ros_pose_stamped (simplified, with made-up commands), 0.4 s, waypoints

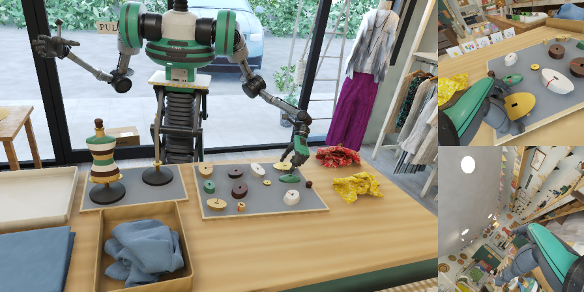R 383 -350 476, 54 83 17, 80 -56 22, 96, tips 15 -12 123, 21 106 124, 4 106 125, -13 107 122, -28 104 102. L 315 515 28, 10 -40 -91, -97 -24 0, 55, tips 16 1 124, 15 -94 125, 6 -44 74, -10 -41 66, -22 -39 60. Base. Camera 1429 239 697, -88 -2 -48, -6 100 7
right_pose: {position: {x: 0.3830, y: -0.3503, z: 0.4764}, orientation: {x: -0.530, y: -0.369, z: -0.708, w: 0.286}}
right_gripper: {position: 0.0960}
right_thumb: {thumb_x: 0.0149, thumb_y: -0.0120, thumb_z: 0.1231}
right_index: {index_x: 0.0211, index_y: 0.1056, index_z: 0.1242}
right_middle: {middle_x: 0.0039, middle_y: 0.1063, middle_z: 0.1253}
right_ring: {ring_x: -0.0125, ring_y: 0.1067, ring_z: 0.1216}
right_little: {little_x: -0.0281, little_y: 0.1044, little_z: 0.1022}
left_pose: {position: {x: 0.3153, y: 0.5146, z: 0.0282}, orientation: {x: 0.770, y: -0.603, z: 0.166, w: 0.127}}
left_gripper: {position: 0.0550}
left_thumb: {thumb_x: 0.0156, thumb_y: 0.0012, thumb_z: 0.1240}
left_index: {index_x: 0.0154, index_y: -0.0941, index_z: 0.1253}
left_middle: {middle_x: 0.0060, middle_y: -0.0437, middle_z: 0.0738}
left_ring: {ring_x: -0.0096, ring_y: -0.0406, ring_z: 0.0663}
left_little: {little_x: -0.0216, little_y: -0.0395, little_z: 0.0598}
base: {forward: 0.0000, left: 0.0000, turn_left: 0.000}

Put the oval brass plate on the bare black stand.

right_pose: {position: {x: 0.3831, y: -0.3502, z: 0.4764}, orientation: {x: -0.530, y: -0.369, z: -0.708, w: 0.286}}
left_pose: {position: {x: 0.3154, y: 0.5145, z: 0.0258}, orientation: {x: 0.770, y: -0.603, z: 0.166, w: 0.127}}
left_gripper: {position: 0.0552}
left_thumb: {thumb_x: 0.0154, thumb_y: 0.0006, thumb_z: 0.1244}
left_index: {index_x: 0.0154, index_y: -0.0946, index_z: 0.1252}
left_middle: {middle_x: 0.0065, middle_y: -0.0437, middle_z: 0.0746}
left_ring: {ring_x: -0.0097, ring_y: -0.0403, ring_z: 0.0658}
left_little: {little_x: -0.0214, little_y: -0.0386, little_z: 0.0594}
